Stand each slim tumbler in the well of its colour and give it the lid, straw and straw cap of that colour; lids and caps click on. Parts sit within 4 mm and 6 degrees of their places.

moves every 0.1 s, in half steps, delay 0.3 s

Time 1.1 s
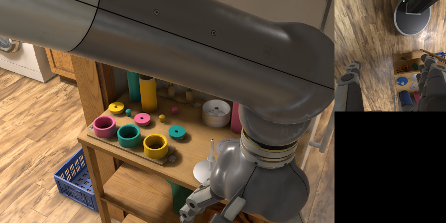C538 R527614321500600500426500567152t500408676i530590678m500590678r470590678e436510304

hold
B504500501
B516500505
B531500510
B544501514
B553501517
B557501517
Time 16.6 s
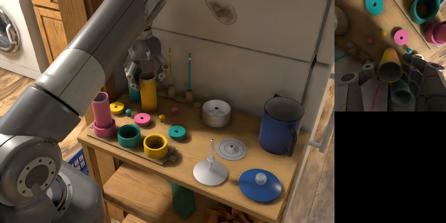C538 R477673515500600500403500477058t500458676i530539678m500539678r470539678e484564424

Ri500494500r500495500
Ri500494500r500495500
Ri500494500r500495500
Ri500494500r500495500
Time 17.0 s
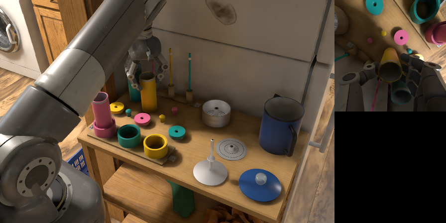C538 R477673515500600500403500477056t500459676i530532678m500538679r470533678e484564424

Ri500494500r500495500
Ri500494500r500495500
Ri500494500r500495500
Ri500494499r500495500
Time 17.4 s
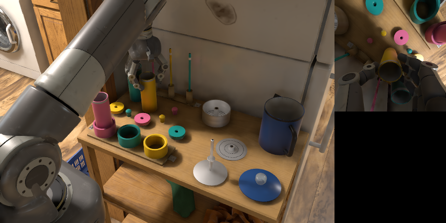C538 R477673515500600500403500477056t500459676i530525678m500538679r470527678e484564424

Ri500500499r500495500
Rr500495500
Ri500498500r500500499
Rt500512497i500492498m500493498r500496498
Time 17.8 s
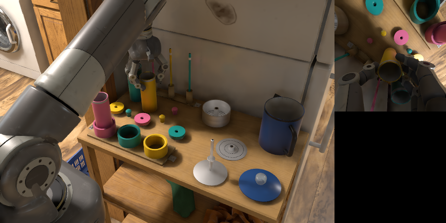C538 R477673515500600500403500477056t500459676i530522678m500538679r470522678e484564424

Rt500523494i500486496m500487497r500491496
Rt500531490i500483494m500484496r500486495
R499496498t500529491
R501474496t500529491m500483496r500487496
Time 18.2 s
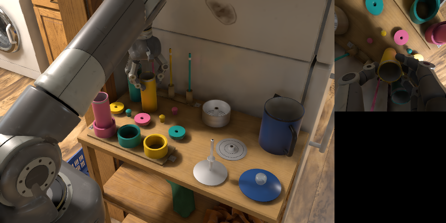C538 R477673515500600500403500477052t500461675i530520678m500537678r470521677e484564424

R502450487t500528491
R505434462
R508432440
R510446428500508500500e519434436
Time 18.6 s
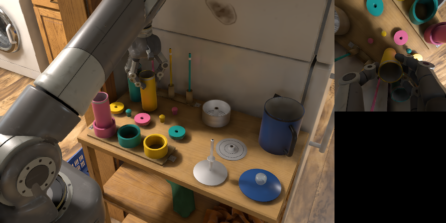C538 R477668514500600500403500477051t500462675i530520678m500537678r470520677e484560422

R510466422500518500500e518444438
R510482426498528501500
R510490428498534501500
R509494425498536501500
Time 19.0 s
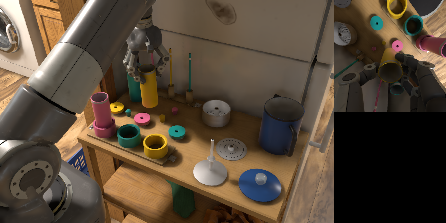C538 R479656497501600501401501486051t500462675i530520678m500537678r470520677e488546409

R510498416498536501500
R512500404498534501500
R514502397498532501500
R514502402498530501500
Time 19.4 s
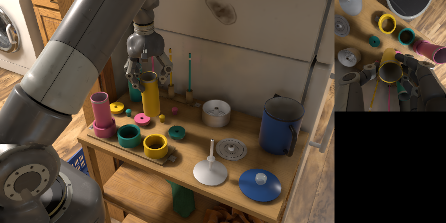C538 R482655479501600500401500513051t500462675i530520678m500537678r470520677e488535397

R511502413498526501500
R509500435500520500500
R506500457500512500500
R503500480498506501500
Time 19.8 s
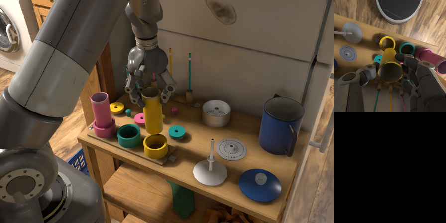C538 R484656461500600500405500532051t500462675i530520678m500537678r470520677e485526383

hold
hold
hold
R499510498501500502500
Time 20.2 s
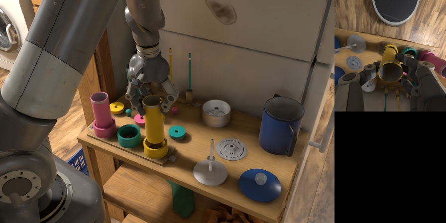C538 R485656455500600500408500538051t500462675i530520678m500537678r470520677e483523379

R499522498
R502530499499500503500
R501532502e524520513
R500540500501500502500
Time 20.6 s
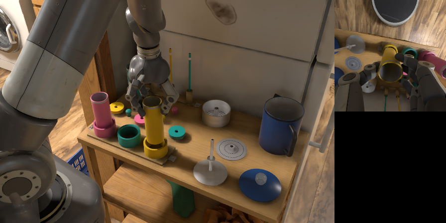C538 R485660455499600500408499538051t500462675i530520678m500537678r470520677e484524380

R499542498
R499536498
R498524501
R500510500
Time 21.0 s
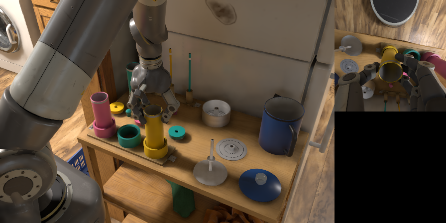C538 R485667455498600500408498538051t500462675i530520678m500537678r470520677e489529384

hold
hold
R500502500
Rt500521494i500487496m500487497r500491497
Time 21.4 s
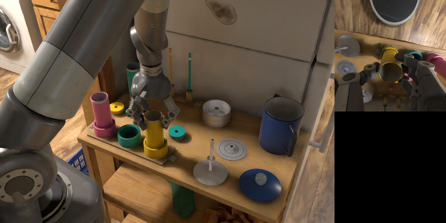C538 R485671455498600500408498538051t500462675i530520678m500537678r470520677e490531386

Rt500507499i500496499m500495499r500497499
Rt500499500i500501500m500501500r500501500
R500500500t500498500i500502500m500502500r500502500
Rt500497500i500503500m500503500r500503500
Rt500496500i500504500m500504500r500504500
Rt500487500i500516500m500512500r500518501
Rt500485500i500530499m500512500r500531500
Rt500490500i500524499m500508500r500525500
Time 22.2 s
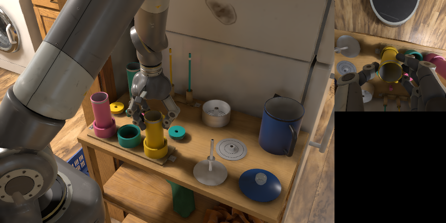C538 R485671455498600500408498538058t500458675i530524678m500540678r470523677e490531386

Rt500498501i500513500m500501500r500513500
R501496504t500502500r500502500
R505480515
R510460528
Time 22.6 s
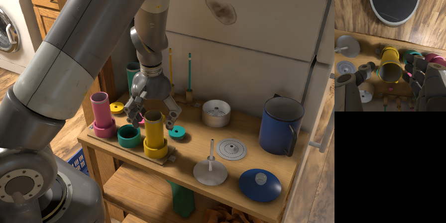C538 R485671455498600500408498538080t500447676i530549678m500550678r470550678e490531386

R507446550t500501500
R503442569
R492452586
R483464595
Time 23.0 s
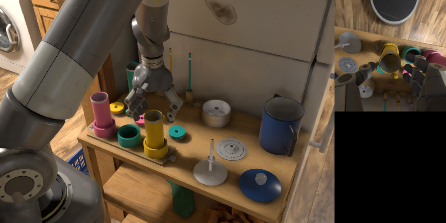C538 R486661463498600500408498538077t500449676i530549678m500549678r470549678e489530386

R476478598505504507500
R472488599509508514500
R471498597510508516500
R467504597507506514500
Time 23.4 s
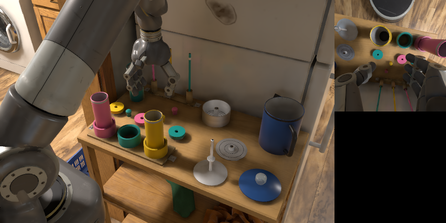C538 R482654484494600502409494540076t500449676i530549678m500549678r470549678e488535396

R462508596507506512500
R462508596508506510500
R464506596508506510500
R464506596508504510500e485562559
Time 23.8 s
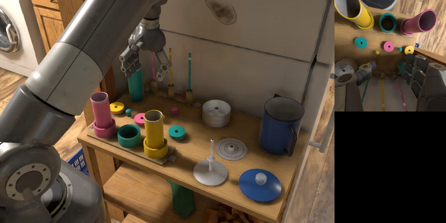C538 R476655503485599506411484544076t500449676i530549678m500549678r470549678e489546408

R468508588507504508500e484562555
R471506574506504506500
R478502552506504504500
R487502534503502503500
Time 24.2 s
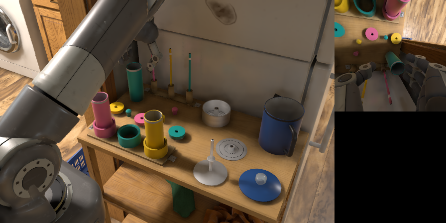C538 R468656524478597511414476546076t500449676i530549678m500549678r470549678e485560422

R495502517
hold
hold
hold
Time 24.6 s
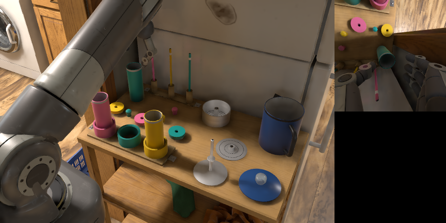C538 R464657532476596513416473547076t500449676i530549678m500549678r470549678e481566427

R501522502503500501500t500504500i500496500m500496500r500496500
R501546502t500505500i500495500m500495500r500495500
R502558499t500505500m500495500r500495500
R500558500t500505500i500495500m500495500r500495500
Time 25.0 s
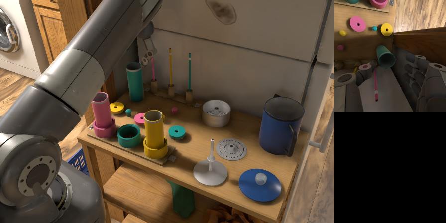C538 R464658532476596514416472546076t500450676i530548678m500549678r470548678e482567427

R499552498t500505500i500495500m500495500r500495500
R500540500t500505500i500495500m500495500r500495500
R502520499t500505500i500494500m500495500r500495500
Rt500505500i500494500m500495500r500495500
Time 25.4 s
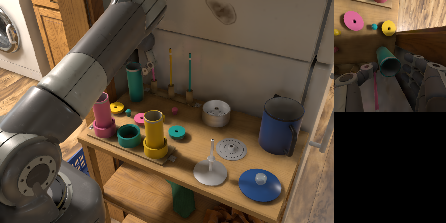C538 R464672532475596514416472546063t500456676i530542678m500542678r470542678e483573429

R499500498t500505500i500494500m500495500r500495500
Rt500499500i500494500m500500499r500495500
Rt500499500i500494500r500495500
Ri500494500r500495500
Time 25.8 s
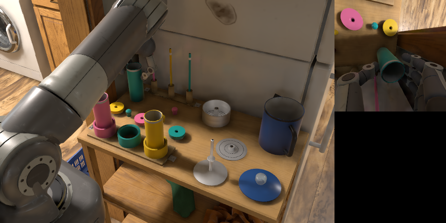C538 R464674532476596514416472546056t500459676i530535679m500539678r470536678e483574429

Ri500494500r500495500
Ri500494500m500500501r500495500
Ri500494500r500495500
Ri500494500r500495500
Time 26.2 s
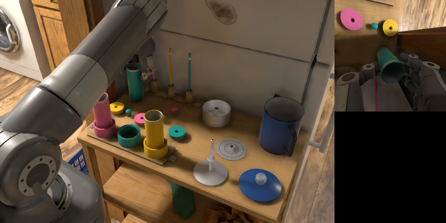C538 R464674532476596514416472546058t500458676i530529679m500540678r470531678e483574429

Ri500494500r500495500
Ri500499500r500495500
Ri500500499r500495500
Rr500499500
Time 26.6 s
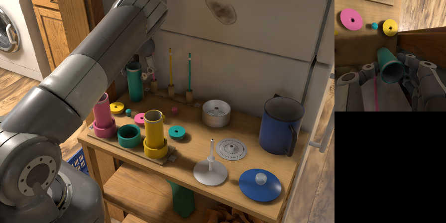C538 R464674532476596514416472546058t500458676i530524679m500540679r470526678e483574429

Rt500511498i500492498m500494499r500496498
Rt500522494i500486496m500488497r500491496
Rt500530491i500482494m500484496r500486495
hold
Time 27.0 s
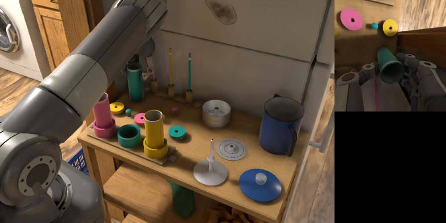C538 R464674532476596514416472546057t500459676i530523678m500539678r470523678e483574429

R500494500t500529491i500483494m500485497r500487496
R501474496
R500450487r500489496
R499432462
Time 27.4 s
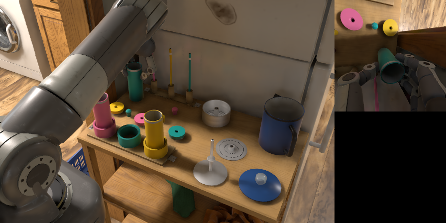C538 R464673532476596514416472546052t500461675i530521678m500537678r470520677e483574429

R499430439
R500446428500492500500e530436442
R498468430498482501500
R500484441498472501500
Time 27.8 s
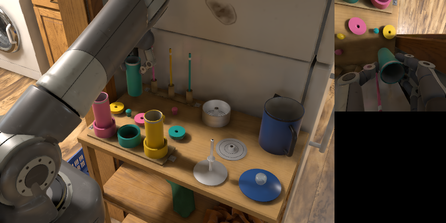C538 R464659523476596515416472546052t500461675i530521678m500537678r470520677e486561422

R499490449498464501500
R498494452498462501500
R500496451498462501500
R499498445498462501500
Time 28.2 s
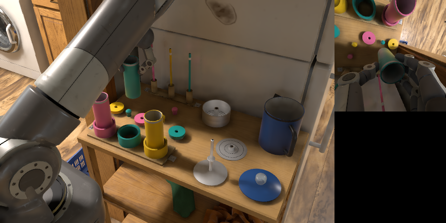C538 R464656511474596510409472529052t500461675i530521678m500537678r470520677e491554413

R499500439498464501500
R498500429500464500500
R496500418500462500500
R497502414498462501500
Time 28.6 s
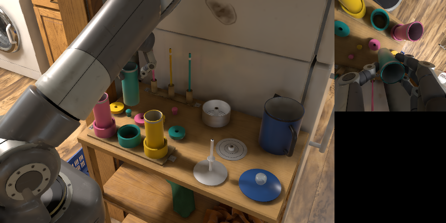C538 R464656497472596501404472499052t500461675i530521678m500537678r470520677e495552407

R497502414497464499500
R498502422497468499500
R499500432498472501500e513486466
R500500451498478501500
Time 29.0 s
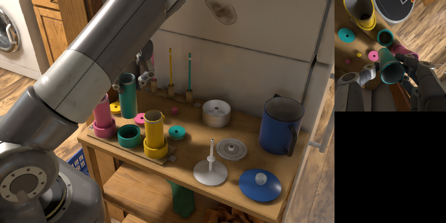C538 R463657478474596493408473473052t500461675i530521678m500537678r470520677e498546398

R499500468498486501500
R499500485
hold
hold
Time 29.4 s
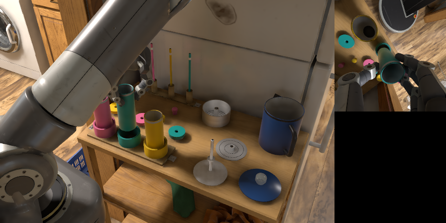C538 R463657469475596489412473460052t500461675i530521678m500537678r470520677e500543392

hold
R497510499501498497500
R495522498502498495500
R495530498501500496500
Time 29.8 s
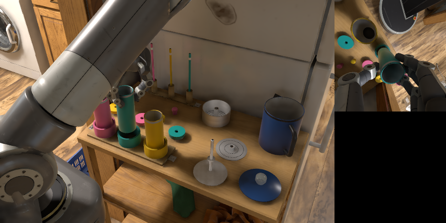C538 R463657468475596489413473460052t500461675i530521678m500537678r470520677e500543392

R499534498
R500540500501500497500
R500542500i500484495m500485497r500490497
R500538500
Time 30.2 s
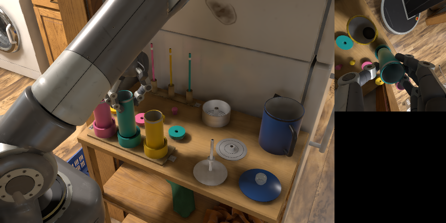C538 R462663468478597489412475459052t500461675i530521678m500537678r470520677e500545394

R500526500
R502512499
R499502498
hold
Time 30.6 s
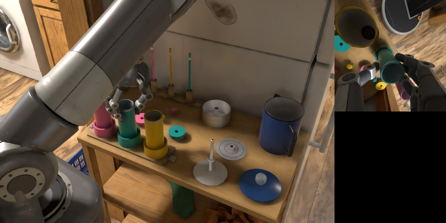C538 R462672468478597489412476459052t500461675i530521678m500537678r470520677e501549397

hold
Rt500522494i500487496m500488498r500492498
Rt500507499i500496499m500496500r500497500
Rt500499500i500501500m500501500r500501500
Rt500498500i500502500m500502500r500502500
Rt500497500i500503500m500503500r500504500
Rt500496500i500504500m500504500r500505500
Rt500487500i500516499m500512500r500518500
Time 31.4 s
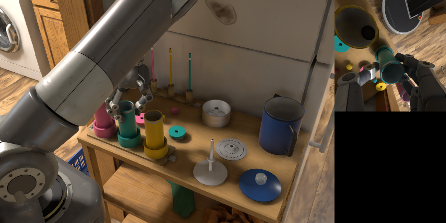C538 R462672468479597489412476459055t500460675i530522678m500538678r470521677e501549397

Rt500485500i500526499m500512500r500529500
R500498500t500490500i500522499m500507500r500523500
Rt500498500i500513500m500501500r500512500
R500492500t500503500m500498500
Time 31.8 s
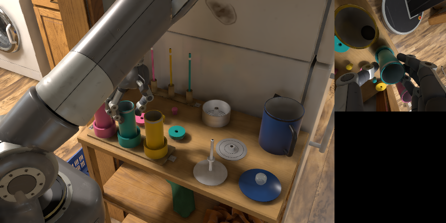C538 R462672468479597489412476459069t500453675i530531678m500546678r470531678e501549397

R500474500
R504452501
R515430505
R527428511500504500500
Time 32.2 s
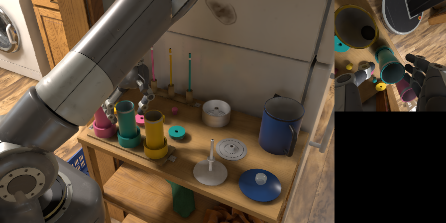C538 R462670468478597489412476459078t500448675i530549678m500549678r470549678e500547396

R543454514501514496500e497484480
R554482519501524491500
R559502523500530489500
R561512523500532487500
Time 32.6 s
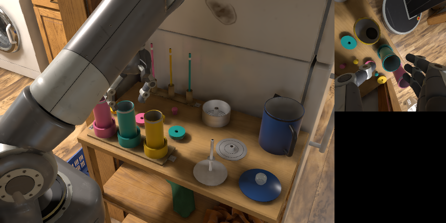C538 R466657470479597491411477461076t500449676i530549678m500549678r470549678e498541391

R563520522502534487500
R560520519503534486500
R555522518503534486500
R550524516502534487500
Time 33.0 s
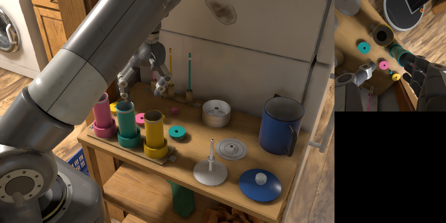C538 R480657474486599495403485483076t500449676i530549678m500549678r470549678e498541392

R545528512502534487500
R544538510502530487500
R551558505501520491500
R549578500501508496500
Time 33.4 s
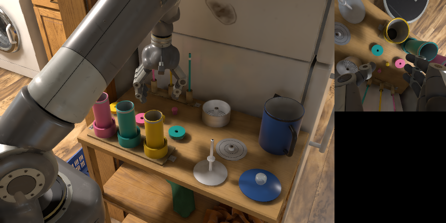C538 R492663478494600499401495509076t500449676i530549678m500549678r470548678e496542395

R535594490501502497500e531550514
R517592481
R501576478502500499500
R493554481
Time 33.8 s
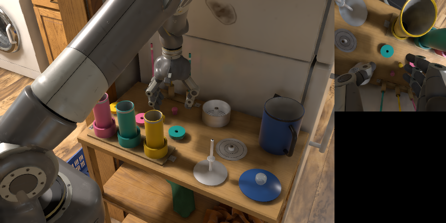C538 R503680478500600499402500522076t500449676i530549678m500549678r470548678e501551400

R494526489
hold
hold
hold
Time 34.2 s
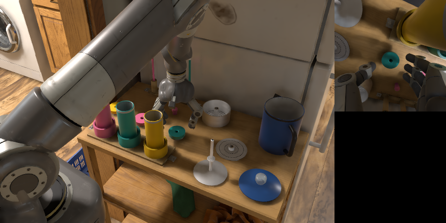C538 R503692475500600500402500522076t500449676i530549678m500549678r470548678e503557402

R501518502t500505500i500495500m500495500r500495500
R501534502
R500538500t500505500i500495500m500495500
R499530498t500505500i500495500m500495500r500495500
